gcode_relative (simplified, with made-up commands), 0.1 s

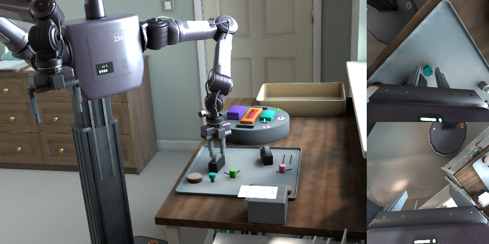R 399 -315 400, 0 0 -100, 0 100 0, 110. L 278 328 37, 0 0 -100, 15 99 0, 38. Base. Camera 1628 -737 778, -78 53 -33, 58 81 -9

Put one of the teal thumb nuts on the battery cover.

T2 G91 G1 X0.0 Y0.0 Z0.0 A0.0 B0.0 C0.0 S0.0
